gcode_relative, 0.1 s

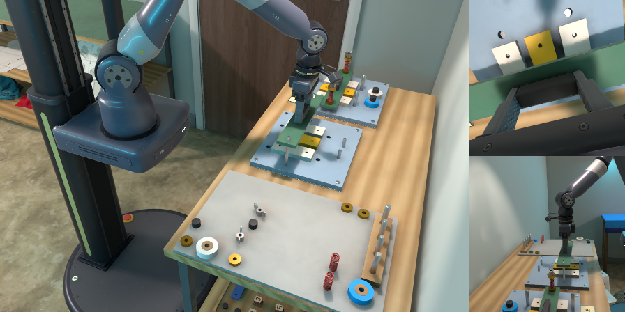R 482 246 904, 1 0 -100, -2 -100 0, 70. Base. Camera 697 -754 1531, -31 72 -62, 92 40 1

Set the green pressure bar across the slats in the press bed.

G91 G1 X-0.4 Y-0.4 Z-5.2 A0.0 B0.0 C0.0 S59.6
